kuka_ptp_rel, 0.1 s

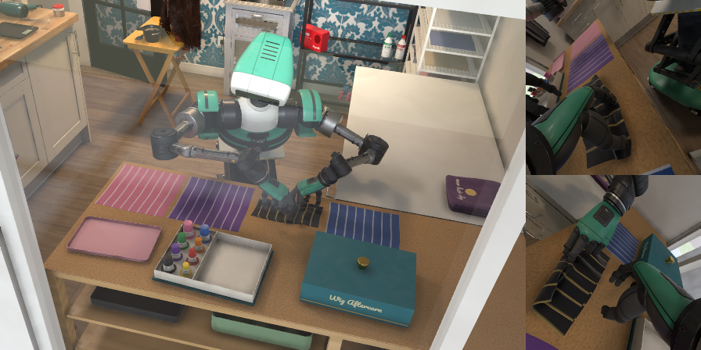R joints 118 35 -84 93 106 -63 -16, 575 -1 875, 1 0 -100, 29 96 1, 49, tips 15 15 124, 23 78 125, 6 79 126, -10 40 66, -22 39 60. L joints 88 52 -57 105 111 -88 -54, 488 130 816, 0 2 -100, 29 96 2, 70, tips 15 -5 124, 23 -90 126, 6 -90 125, -10 -41 64, -21 -40 58. Torso joints 88. Base. Camera 1880 -330 1993, -79 17 -59, 16 99 7

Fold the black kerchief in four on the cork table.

R: GRIP(48.4)
L: PTP_REL {A1 -0.04, A2 -0.12, A3 -0.05, A4 0.17, A5 -0.11, A6 0.14, A7 0.22}
L: GRIP(83.4)
L: SET_thumb({thumb_x 0.0, thumb_y 6.2, thumb_z -0.4})
L: SET_index({index_x 0.0, index_y -3.7, index_z 0.0})
L: SET_middle({middle_x 0.0, middle_y -5.1, middle_z -0.4})
L: SET_ring({ring_x 0.0, ring_y 0.0, ring_z 1.4})
